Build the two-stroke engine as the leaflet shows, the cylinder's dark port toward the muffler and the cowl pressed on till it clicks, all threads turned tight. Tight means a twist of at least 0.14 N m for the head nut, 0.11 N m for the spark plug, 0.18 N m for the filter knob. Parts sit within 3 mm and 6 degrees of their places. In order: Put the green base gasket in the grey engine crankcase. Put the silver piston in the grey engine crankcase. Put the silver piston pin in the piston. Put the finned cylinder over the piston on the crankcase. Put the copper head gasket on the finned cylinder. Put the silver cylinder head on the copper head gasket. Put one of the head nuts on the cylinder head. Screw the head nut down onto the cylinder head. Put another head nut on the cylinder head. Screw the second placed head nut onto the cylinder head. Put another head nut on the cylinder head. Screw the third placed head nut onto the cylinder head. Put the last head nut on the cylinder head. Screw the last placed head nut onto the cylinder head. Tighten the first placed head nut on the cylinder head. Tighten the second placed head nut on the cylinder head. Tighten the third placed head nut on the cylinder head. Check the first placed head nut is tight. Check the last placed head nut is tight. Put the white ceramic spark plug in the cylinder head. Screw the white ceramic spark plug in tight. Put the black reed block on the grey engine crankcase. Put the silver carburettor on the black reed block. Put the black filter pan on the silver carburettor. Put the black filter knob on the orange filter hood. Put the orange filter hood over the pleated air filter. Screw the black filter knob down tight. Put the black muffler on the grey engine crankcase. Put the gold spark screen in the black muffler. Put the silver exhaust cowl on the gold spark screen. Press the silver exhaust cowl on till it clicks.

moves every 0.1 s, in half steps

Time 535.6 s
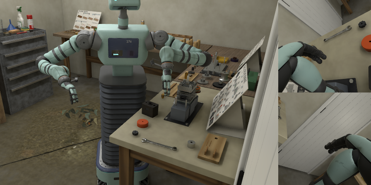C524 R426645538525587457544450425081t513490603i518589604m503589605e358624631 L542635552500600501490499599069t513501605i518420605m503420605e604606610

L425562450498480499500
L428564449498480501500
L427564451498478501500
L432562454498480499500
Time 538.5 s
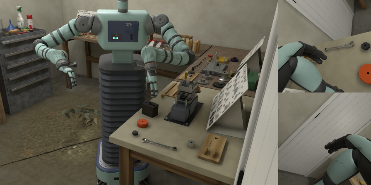C524 R426623538526587457544450425081t513490603i518589604m503589605e357598631 L524630537500600501472500596063t513499605i518424605m503423605e579600601

L472546460499510502500t500489500i500512500m500512500
L467558450499514502500t500489500i500505500m500511500
L466560448499514502500t500497500i500505500m500505500
L465560450498514501500t500497500i500504500m500503500
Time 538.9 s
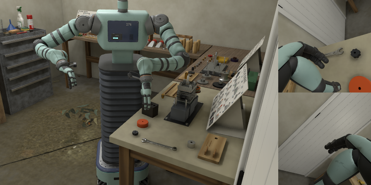C524 R426623538526587457543450425081t513490603i518589604m503589605e357598630 L516643525500600502482498598042t513488605i518433605m503435605e571602597

L465560450498514501500t500501500i500501500m500501500
L465560450498514501500t500496500i500502500m500502500
L467554452498512501500t500498500m500501500
L471548458498512501500t500497500i500502500
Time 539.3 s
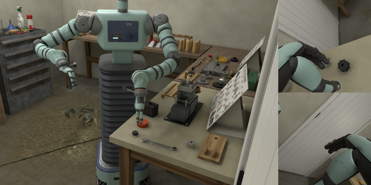C524 R426623538525587457543450425081t513490603i518589604m503589605e357598631 L508657514500600502491498600038t513486605i518436605m503436605e558602593

L477540466496510501500t500493499i500505500m500502500
L485528474496506501500t500499500i499500500m500499500
L492516485498504501500i500499500m500499500
hold
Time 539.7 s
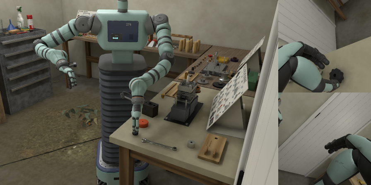C524 R426623538526587457543450425081t513490603i518589604m503589605e357598631 L505663509500600501496499600036t513484605i518437605m503436605e548601590

hold
L501496502
hold
L499506502
L501520502
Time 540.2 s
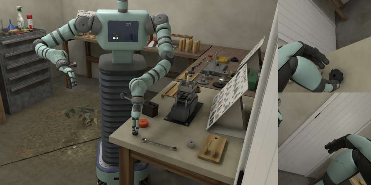C524 R426623538526587457543450425081t513490603i518589604m503589605e357598631 L505664509500600500496500600037t513485605i518436605m503436605e548602590

L502526501
L501524502
L501514502
hold
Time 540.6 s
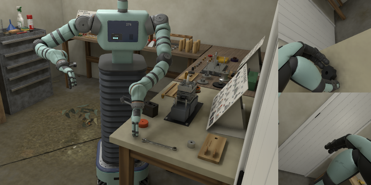C524 R426623538526587457543450425081t513490603i518589604m503589605e357598631 L505670509500600500496500600037t513485605i518436605m503436605e544603591

hold
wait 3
L503496503
hold
hold
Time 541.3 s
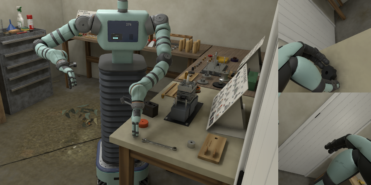C524 R426623538526587457543450425081t513490603i518589604m503589605e357598631 L505670509500600500496500600037t513485605i518436605m503436605e545603591

Lt500499500i500501500
L501496502500502500500t500494500i500505500m500505500
hold
Lt500495500i500505500m500505500
L503496503500498500500t500495500i500505500m500505500
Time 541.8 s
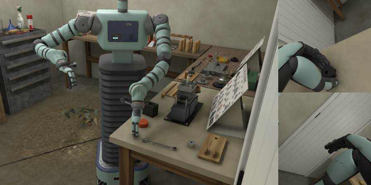C524 R426623538526587457543450425081t513490603i518589604m503589605e357598631 L505670509500600500497500600027t513480605i518441605m503440605e545603591

L503496503500500500500t500498500i500505500m500505500
Li500501500m500501500
Lt500493498i500503499m500501499
Lt501487496i500505498m500502498
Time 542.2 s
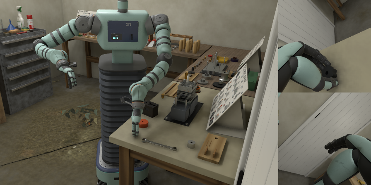C524 R426623538526587457543450425081t513490603i518589604m503589605e357598631 L505670509500600500497500600025t513480605i518442606m503442606e545603591

Lt501486496i499507498
Li499509498m500505499
L501492502t501489497
L501466502
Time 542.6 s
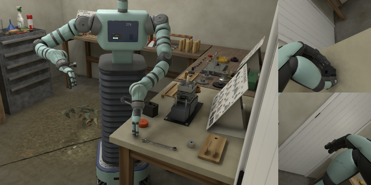C524 R426623538526587457543450425081t513490603i518589604m503589605e357598631 L505669509500600500497500600023t513477604i518442605m503442605e545603591

L501438502e530480490
L501420502
L501408502
L501404502
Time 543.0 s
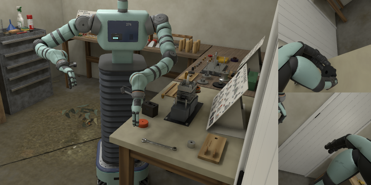C524 R426623538526587457544450425081t513490603i518589604m503589605e357598631 L505653509500600500497500600023t513478604i518443605m503442605e553598589

L501406502
L501414502
L501424502e510468486
L501442502e508472488
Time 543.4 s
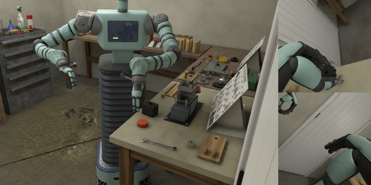C524 R426623538526587457543450425081t513490603i518589604m503589605e357598631 L505635509500600500497500600023t513478604i518443605m503442605e557592587

L501458502
L504476501
L502488501
hold
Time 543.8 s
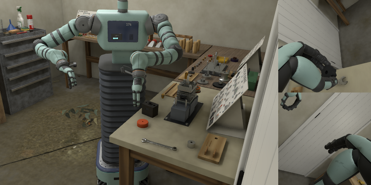C524 R426623538526587457544450425081t513490603i518589604m503589605e357598630 L505629509500600500497500600023t513478604i518443605m503442605e557589585

hold
B500500501
B501499505
B502497513
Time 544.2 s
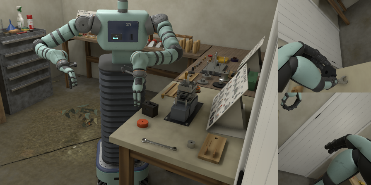C524 R427623537526587457544450426081t513490603i518589604m503589605e357598629 L507629509500600500496500600023t513478604i518443605m503442605e558589586

B503495523
B505494532
B507492541
B508490549
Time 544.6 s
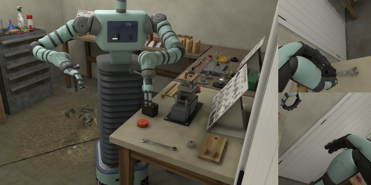C524 R438623529531587460552450431081t513490603i518589604m503589605e358598615 L520629509500600500485500599023t513478604i518443605m503442605e562589591

B509488557
B510487563
B511486568
B512486573
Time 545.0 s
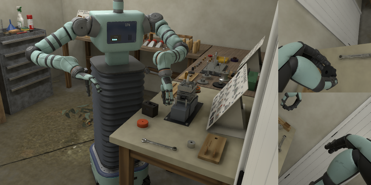C524 R459623518538587467565450443081t513490603i518589604m503589605e363598587 L544629515500600500465500594023t513478604i518443605m503442605e568589602

B513485576
L503498503 B513484578
B513484579
Lt500488497 B513485578
